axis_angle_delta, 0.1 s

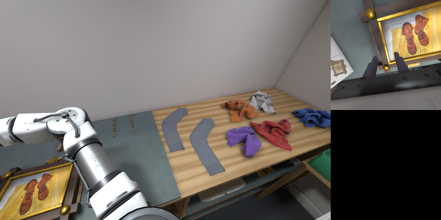R 538 512 967, 1 -2 -100, 0 -100 2, 46. Base. Camera 251 -25 1426, 74 -23 -64, -30 -96 0

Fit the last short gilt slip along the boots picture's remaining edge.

position: -2.2 0.0 3.3; gripper: 6.6
base: 0.0 0.0 0.0
